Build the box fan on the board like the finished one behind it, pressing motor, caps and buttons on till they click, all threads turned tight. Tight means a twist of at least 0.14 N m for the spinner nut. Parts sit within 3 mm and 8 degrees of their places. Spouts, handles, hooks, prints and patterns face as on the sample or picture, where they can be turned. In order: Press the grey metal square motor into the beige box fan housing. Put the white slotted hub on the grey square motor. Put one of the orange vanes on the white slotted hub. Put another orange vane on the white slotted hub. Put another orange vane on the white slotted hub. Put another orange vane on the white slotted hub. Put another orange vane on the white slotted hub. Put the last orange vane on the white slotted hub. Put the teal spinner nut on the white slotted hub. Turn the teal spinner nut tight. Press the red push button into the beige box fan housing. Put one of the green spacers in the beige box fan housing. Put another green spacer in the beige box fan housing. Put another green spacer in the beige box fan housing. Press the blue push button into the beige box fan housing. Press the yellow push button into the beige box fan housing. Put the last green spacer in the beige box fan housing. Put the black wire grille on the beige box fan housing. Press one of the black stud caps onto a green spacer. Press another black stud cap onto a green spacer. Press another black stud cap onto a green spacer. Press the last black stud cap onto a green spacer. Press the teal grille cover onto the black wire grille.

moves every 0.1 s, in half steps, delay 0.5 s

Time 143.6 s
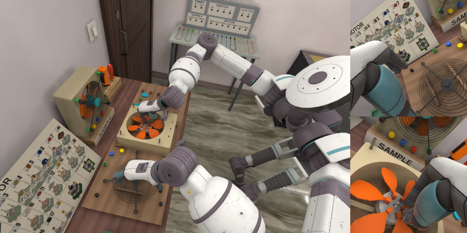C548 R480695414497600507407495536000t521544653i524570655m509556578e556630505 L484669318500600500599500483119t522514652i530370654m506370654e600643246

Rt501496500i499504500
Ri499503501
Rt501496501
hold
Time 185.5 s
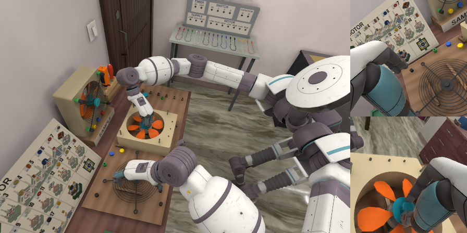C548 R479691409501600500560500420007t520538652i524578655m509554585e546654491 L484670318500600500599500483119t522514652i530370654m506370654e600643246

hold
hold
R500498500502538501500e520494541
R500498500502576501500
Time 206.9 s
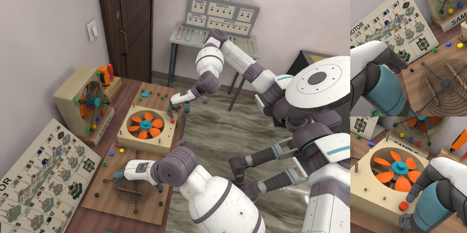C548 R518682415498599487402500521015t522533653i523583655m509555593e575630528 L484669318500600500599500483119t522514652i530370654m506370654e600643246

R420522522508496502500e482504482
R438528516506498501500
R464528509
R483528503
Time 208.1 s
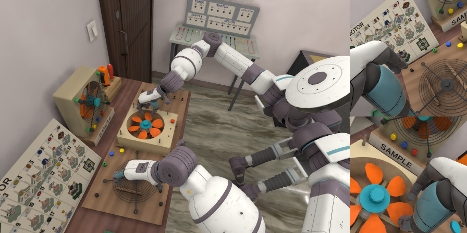C548 R480692426500600500401500517020t521530653i523586655m509555593e566634520 L484669318500600500599500483119t522514652i530370654m506370654e600643246

hold
hold
R500482500e503486499
R504464504t500502500i500499500
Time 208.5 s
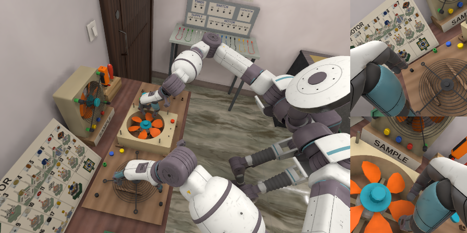C548 R482693425500600499404500528020t521530653i523586655m509555593e565634518 L484669317500600500599500483119t522514652i530370654m506370654e600643246

R521454524497498501500t500501500
R540460549495494502500t500504499i500497499
R555482570490494502500t500501500i500499500
R559510574489492504500t500499500e587526586
R553544564489492504500t500503500i500497500m500500499
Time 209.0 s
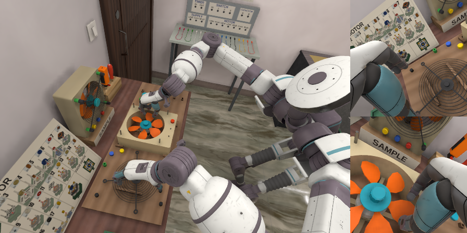C548 R482692425500600499404500529020t521530653i523586655m509555593e565633518 L484670318500600500599500483119t522514652i530370654m506370654e600643246

R541566547488492501500t501508498i501492498m500499496
R525574530491494500500t501511498i501489498
R512570517494496499500t499499501i499501501m500500502
R504554506496498500500t499498501i499502501m500500503
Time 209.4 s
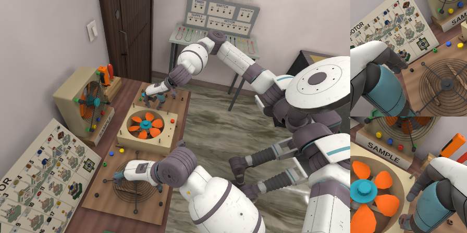C548 R490684434499600496403500526016t522533653i523584654m509555593e575633529 L484669317500600500599500483119t522514652i530370654m506370654e600643246

R502536501t499494502i499506502
R500516500i500502500m500500501
R500506500
Rt500499500
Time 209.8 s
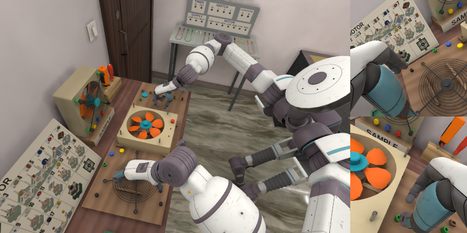C548 R499696445497599488402500521006t522539651i524578653m509554589e590642542 L484669318500600500599500483119t522514652i530370654m506370654e600643246

hold
R500502500
R498510499e496492498
R499518497e498494499
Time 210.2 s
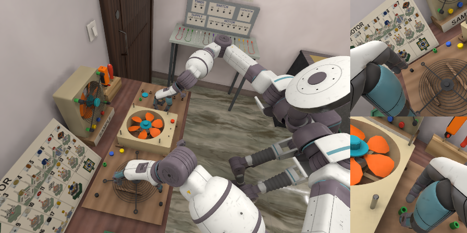C548 R499705445497599486402500520012t521535653i523582655m509554592e591645544 L484669317500600500599500483119t522514652i530370654m506370654e600643246

R499520497e498504499
R501522498
R500514500
hold
hold
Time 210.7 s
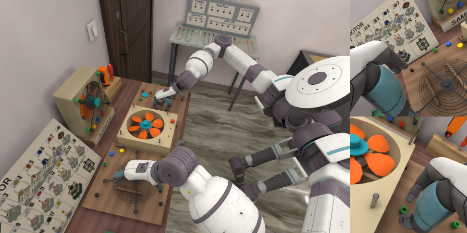C548 R499706445497599486402500520013t521534653i523582654m509554593e591645544 L484669318500600500599500483119t522514652i530370654m506370654e600643246

Rt500504500i500498500
Rt500505500i500497500
Rt500505500i500497500
Rt500505500i500497500
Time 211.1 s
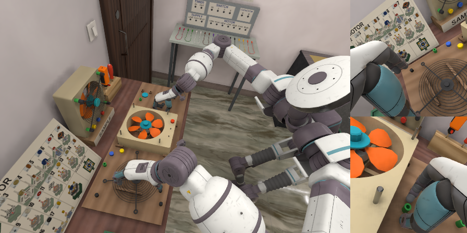C548 R499710445497599486402500520013t521534653i523582654m509554593e591646543 L484670318500600500599500483119t522514652i530370654m506370654e600643246

Rt500504500i500496500
Rt500504500
Rt500504500i500496500
Rt500505500i501496500
Rt500503499i500498499
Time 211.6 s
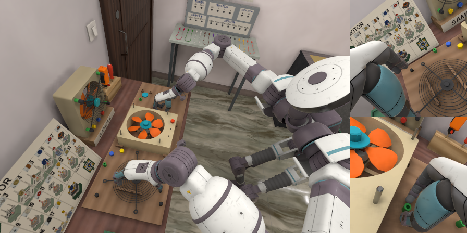C548 R499710445497599486402500520008t521538653i523579655m509554593e591646543 L484670318500600500599500483119t522514652i530370654m506370654e600643246

Rt501506498i501494498m500500497
Rt501510496i502490496m500499496
hold
Rt501510497i502489497m500500496
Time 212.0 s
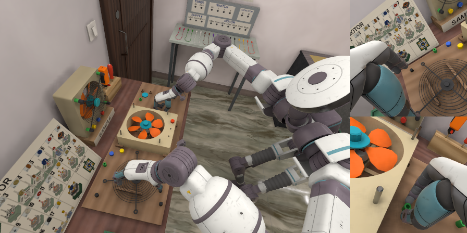C548 R499710445497599486402500520002t522542654i524576655m509554593e591646543 L484669318500600500599500483119t522514652i530370654m506370654e600643246

Rm500500496
Rm500500496
Ri501490497m500500496
hold
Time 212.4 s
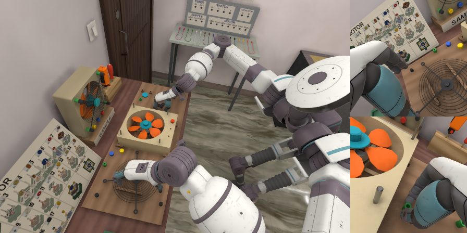C548 R499710445497599486402500520000t522544653i524575654m509554590e591646543 L484670318500600500599500483119t522514652i530370654m506370654e600643246

R500488500t501511497m500500496
R500468500
R500440496
R500416487m500501498e495472493
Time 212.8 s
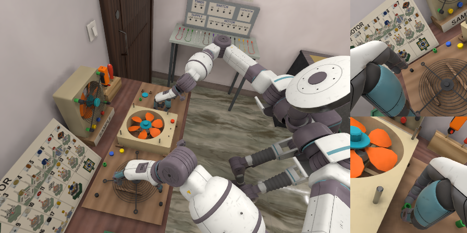C548 R499710445497599486402500520000t522544653i524574654m509553586e591646543 L484669318500600500599500483119t522514652i530370654m506370654e600643246

R501404471e480462481
R500404455e470456474
R500414437m500501499
R499428421
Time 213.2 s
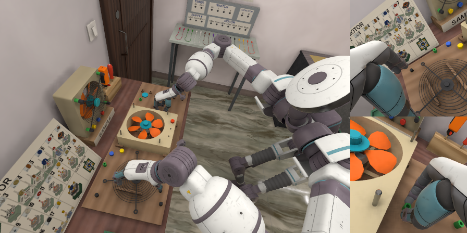C548 R499707445497599486402500520000t522544653i524574654m509554581e591645543 L484670318500600500599500483119t522514652i530370654m506370654e600643246

R499444408
R500458402e436458432
R501472395e436456426
R500482393e436464421
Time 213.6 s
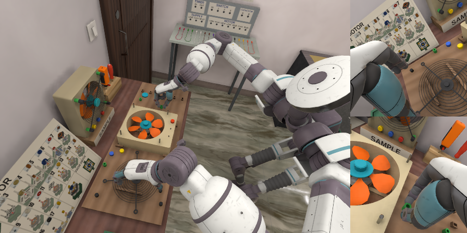C548 R499688439497599486402500520000t522544653i524574654m509555579e588638540 L484669318500600500599500483119t522514652i530370654m506370654e600643246

R501494391e435474414
R501504391e440478414
R501514400e446484415
R500522411e453494423
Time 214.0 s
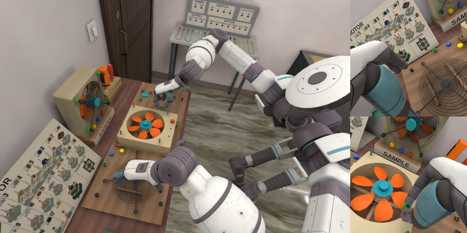C548 R499675421497599486402500520000t522544653i524574654m509555579e575629528 L484670318500600500599500483119t522514652i530370654m506370654e600643246

R500526433e466500443
R501528462
R501522485
hold
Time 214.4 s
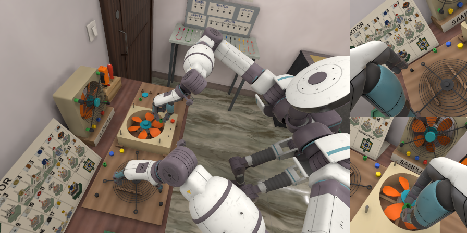C548 R499673397497599486402500520000t522544653i524574654m509555579e561623510 L484669318500600500599500483119t522514652i530370654m506370654e600643246

hold
hold
hold
hold
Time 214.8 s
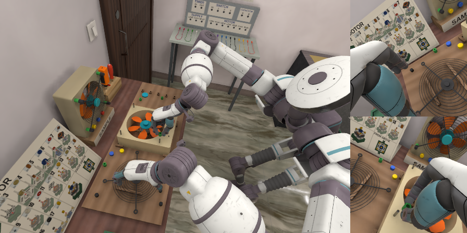C548 R499678382497599487402500520000t522544653i524574654m509555579e554622497 L484670317500600500599500483119t522514652i530370654m506370654e600643246

R499502497
R499504493501500503500
R498504490
R499506493
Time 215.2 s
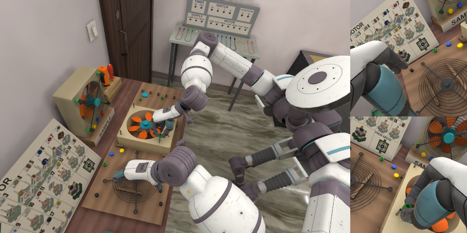C548 R500679382497599486402500520000t522544653i524574654m509555579e553623497 L484669318500600500599500483119t522514652i530370654m506370654e600643246

R499508497
R500510500
R500512500
R500512500
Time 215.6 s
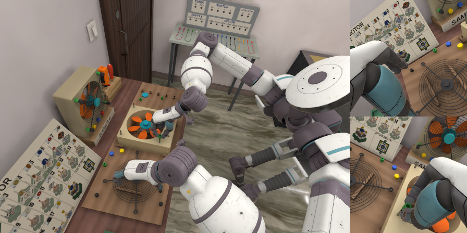C548 R499680381496599486402499520000t522544653i524574654m509555579e553623496 L484669318500600500599500483119t522514652i530370654m506370654e600643246

R500512500
R500512500
R500512500
R500512500
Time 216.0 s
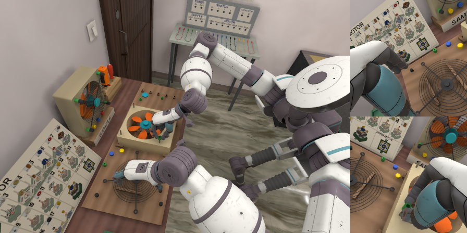C548 R499682380496599487402499520000t522544653i524574654m509555579e552624495 L484669318500600500599500483119t522514652i530370654m506370654e600643246

R500512500e500496496
R500512500e500500500
R500510500e500500500
R500510500e498506499
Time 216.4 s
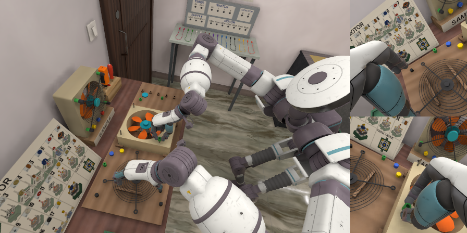C548 R499684380496599487402499520000t522544653i524574654m509555579e552625495 L484669317500600500599500483119t522514652i530370654m506370654e600643246

R502512501e499506502
R500514500
R500508500
R500504500
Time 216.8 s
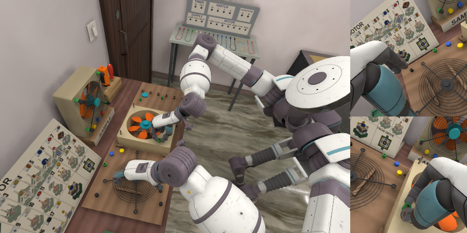C548 R499687380496599487402499520000t522544653i524574654m509555579e552626495 L484669317500600500599500483119t522514652i530370654m506370654e600643246

hold
hold
hold
hold
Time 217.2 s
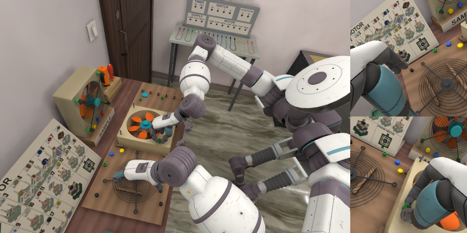C548 R499689380496599487402499520000t522544653i524574654m509555579e552627495 L484670318500600500599500483119t522514652i530370654m506370654e600643246

Rt501507498i501493498
Rt500502499i500498499
Rt500499500i500501500
hold
Rt500499500i500501500
Rt500499500i500501500
Rt500497500i499503500
